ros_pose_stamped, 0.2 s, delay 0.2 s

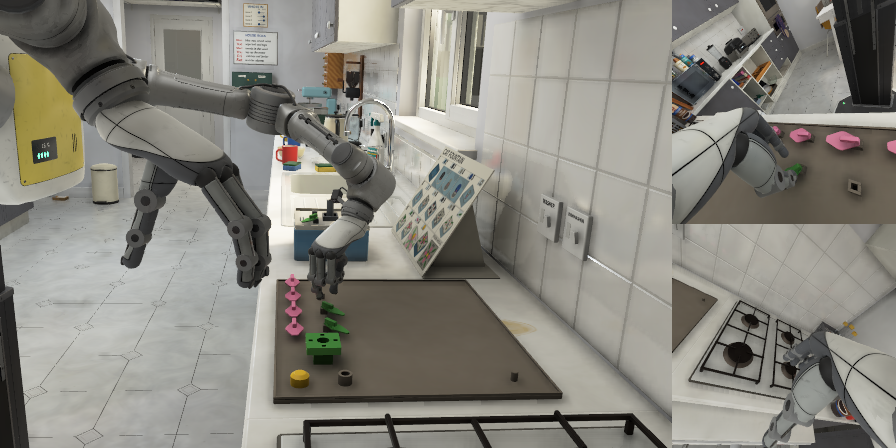R 547 -525 303, 0 0 -100, 98 -18 0, 104, tips 9 -10 133, 25 112 135, 6 113 135, -11 113 131. L 626 47 60, -1 0 -100, 58 81 0, 11, tips 15 -31 134, 17 -70 135, 7 -47 80, -11 -44 71. Base. Camera 712 -1043 479, -6 97 -25, 100 7 3
right_pose: {position: {x: 0.5468, y: -0.5254, z: 0.3026}, orientation: {x: 0.767, y: 0.642, z: 0.001, w: 0.001}}
right_gripper: {position: 0.1037}
right_thumb: {thumb_x: 0.0088, thumb_y: -0.0100, thumb_z: 0.1331}
right_index: {index_x: 0.0249, index_y: 0.1123, index_z: 0.1349}
right_middle: {middle_x: 0.0065, middle_y: 0.1127, middle_z: 0.1353}
right_ring: {ring_x: -0.0114, ring_y: 0.1131, ring_z: 0.1313}
left_pose: {position: {x: 0.6260, y: 0.0471, z: 0.0596}, orientation: {x: -0.306, y: -0.952, z: -0.001, w: 0.004}}
left_gripper: {position: 0.0114}
left_thumb: {thumb_x: 0.0154, thumb_y: -0.0310, thumb_z: 0.1337}
left_index: {index_x: 0.0167, index_y: -0.0701, index_z: 0.1355}
left_middle: {middle_x: 0.0070, middle_y: -0.0472, middle_z: 0.0798}
left_ring: {ring_x: -0.0109, ring_y: -0.0435, ring_z: 0.0710}
base: {forward: 0.0000, left: 0.0000, turn_left: 0.000}

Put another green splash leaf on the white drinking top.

right_pose: {position: {x: 0.5470, y: -0.5262, z: 0.3021}, orientation: {x: 0.767, y: 0.642, z: 0.001, w: 0.001}}
right_thumb: {thumb_x: 0.0088, thumb_y: -0.0099, thumb_z: 0.1331}
right_index: {index_x: 0.0249, index_y: 0.1122, index_z: 0.1349}
right_middle: {middle_x: 0.0065, middle_y: 0.1127, middle_z: 0.1354}
right_ring: {ring_x: -0.0114, ring_y: 0.1131, ring_z: 0.1314}
left_pose: {position: {x: 0.6273, y: 0.0462, z: 0.0555}, orientation: {x: -0.305, y: -0.952, z: -0.002, w: 0.002}}
left_gripper: {position: 0.0074}
left_thumb: {thumb_x: 0.0154, thumb_y: -0.0340, thumb_z: 0.1347}
left_index: {index_x: 0.0167, index_y: -0.0651, index_z: 0.1355}
left_middle: {middle_x: 0.0069, middle_y: -0.0473, middle_z: 0.0800}
left_ring: {ring_x: -0.0109, ring_y: -0.0435, ring_z: 0.0711}
base: {forward: -0.0002, left: 0.0001, turn_left: 0.000}
